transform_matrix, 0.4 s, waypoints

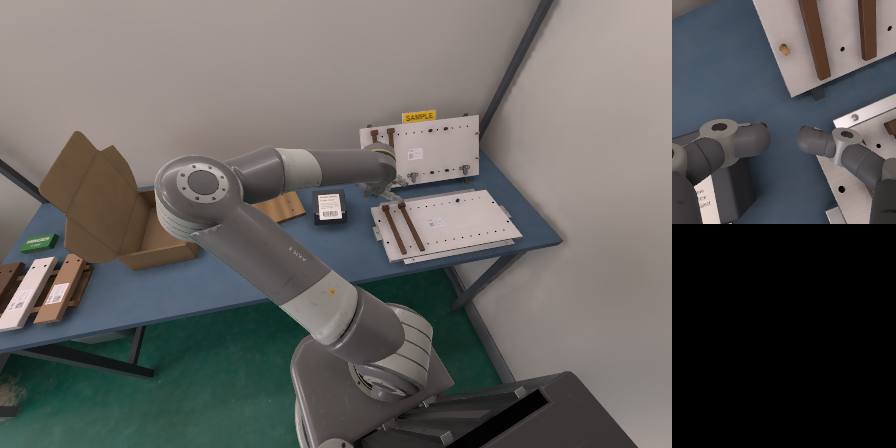R 563 -223 133, 55 -27 -79, -59 -80 -14, 19, tips 0 -23 158, 30 124 157, 0 20 160, -30 124 157. Base. Head -23 53. Camera 9 128 747, 56 -24 -79, -39 -92 0
matrix: 0.592 -0.587 0.551 0.563 -0.540 -0.798 -0.270 -0.223 0.598 -0.138 -0.789 0.133; gripper: 0.019; thumb: 0.000 -0.023 0.158; index: 0.030 0.124 0.157; middle: 0.000 0.020 0.160; ring: -0.030 0.124 0.157
base: 0.000 0.000 0.000
head: -0.398 0.919

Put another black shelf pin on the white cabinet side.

matrix: 0.570 -0.569 0.593 0.620 -0.620 -0.771 -0.144 -0.092 0.539 -0.285 -0.793 0.162
head: -0.396 0.919
